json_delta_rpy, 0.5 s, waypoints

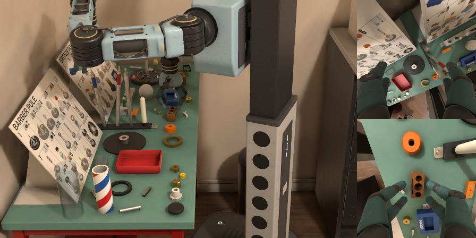R 295 -48 58, 0 0 -100, 96 28 0, 39, tips 19 -28 131, 19 27 131, -19 28 131, -19 -27 131. L 472 162 282, 0 0 -100, -10 -100 0, 112, tips 19 66 131, 19 -66 131, -19 -66 131, -19 66 131. Base. Camera -556 1457 906, 43 -77 -47, -89 -46 -5

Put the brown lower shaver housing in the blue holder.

{"right": {"position": {"x": 0.0, "y": 7.3, "z": -26.3}, "rotation": {"roll": 0.0, "pitch": 0.1, "yaw": -1.7}, "thumb": {"thumb_x": 0.0, "thumb_y": 0.5, "thumb_z": 0.3}, "index": {"index_x": 0.0, "index_y": 0.8, "index_z": 0.3}, "middle": {"middle_x": 0.0, "middle_y": 0.4, "middle_z": 0.1}, "ring": {"ring_x": 0.0, "ring_y": -0.4, "ring_z": 0.1}}, "left": {"index": {"index_x": 0.0, "index_y": -0.1, "index_z": 0.0}, "ring": {"ring_x": 0.0, "ring_y": -0.2, "ring_z": -0.3}}}
